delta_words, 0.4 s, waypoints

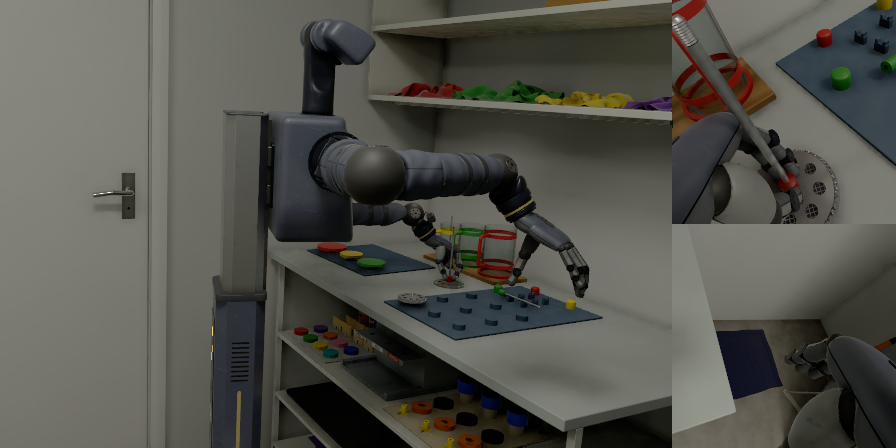R 399 324 1235, 0 100 0, 96 0 -29, 96, tips 15 -12 123, 21 106 124, 4 106 125, -13 107 122, -28 104 102. L 377 539 2085, 8 94 -33, -97 0 -25, 7, tips 17 -36 123, 24 -57 124, 6 -59 124, -10 -42 56, -22 -42 51. Base. Camera 565, 1 19 98, 100 -5 0

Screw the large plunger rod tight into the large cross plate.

R right 1 tipaway 0 L right 1 down 2 away 1 cw 32 close 7t500478491i498509497m499513494r499498499l500500500 B500500500
